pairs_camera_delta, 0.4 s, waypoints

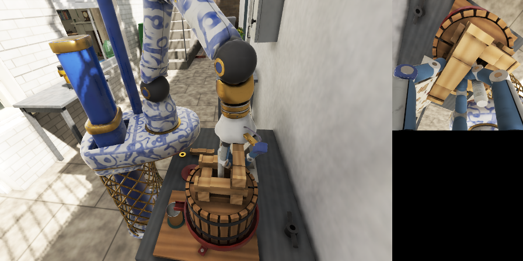R 102 80 462, 13 81 58, -98 1 21, 21, tips 0 -28 146, 6 12 141, -6 12 141. Base. Camera 701, -8 -81 -58

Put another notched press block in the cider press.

position x=-2 y=+6 z=+6 rotation rx=+0.1 ry=-0.2 rz=+0.2 grip=-15 thumb thumb_x=+0 thumb_y=+26 thumb_z=-11 index index_x=-10 index_y=-14 index_z=-9 middle middle_x=+10 middle_y=-14 middle_z=-9 | base forward=+0 left=+0 turn_left=+0.0
